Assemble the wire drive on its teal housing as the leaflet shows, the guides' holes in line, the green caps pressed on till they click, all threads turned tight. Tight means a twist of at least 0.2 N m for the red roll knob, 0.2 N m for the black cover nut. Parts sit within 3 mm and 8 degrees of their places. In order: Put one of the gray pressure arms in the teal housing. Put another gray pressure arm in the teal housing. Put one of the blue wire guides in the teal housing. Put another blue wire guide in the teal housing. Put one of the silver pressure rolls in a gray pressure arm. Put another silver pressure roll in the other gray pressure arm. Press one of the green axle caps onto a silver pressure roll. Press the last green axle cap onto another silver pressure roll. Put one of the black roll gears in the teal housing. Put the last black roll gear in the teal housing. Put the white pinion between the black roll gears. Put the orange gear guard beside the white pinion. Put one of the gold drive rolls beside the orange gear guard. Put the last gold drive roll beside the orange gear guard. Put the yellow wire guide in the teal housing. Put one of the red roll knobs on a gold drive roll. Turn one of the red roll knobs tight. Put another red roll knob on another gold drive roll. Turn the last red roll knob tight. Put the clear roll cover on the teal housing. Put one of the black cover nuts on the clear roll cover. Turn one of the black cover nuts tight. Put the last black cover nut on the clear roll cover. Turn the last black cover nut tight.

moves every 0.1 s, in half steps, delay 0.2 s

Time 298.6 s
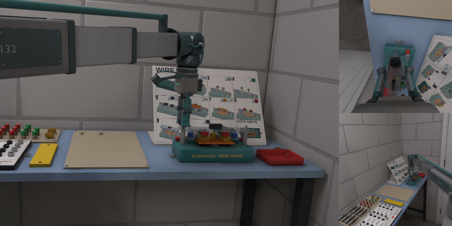C511 R515554507500600500480500598026e501499487

R502502503500640500500
R504502502500640500500
R504502502500640500500
R504502502500638500500
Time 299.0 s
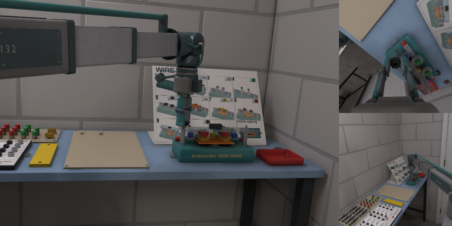C511 R515554508500600500566500575026e501499487

R504502500500638500500
R504502500500640500500
R504502500500632500500
R502502499500594500500
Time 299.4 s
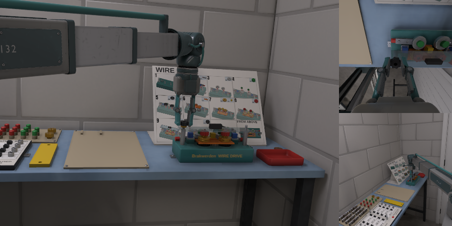C511 R516555508500600500599500514026e501499488

R502502499500550500500
hold
hold
hold
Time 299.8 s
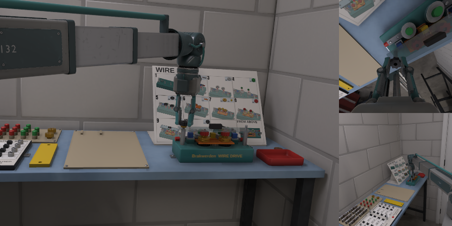C511 R516555508500600500593500463026e501499488

R500502500500484500510
R500502500500462500506
R500502500500426500500
R502502499500394500500
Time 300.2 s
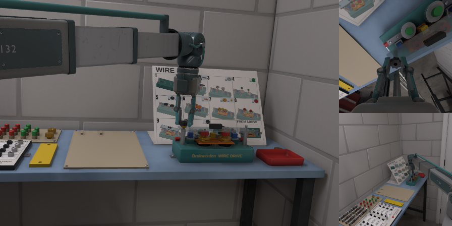C511 R516555508500600500594500466026e501499488

R500500500500372500500
R499500498500364500500
R500500500500362500500
R500500500498362501500
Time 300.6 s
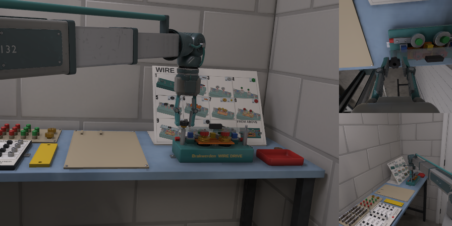C511 R516555508500600500594500535032e501499487

R500500500498364501500
R500500500500364500500
R499500498500364500500
R499500498500362500500
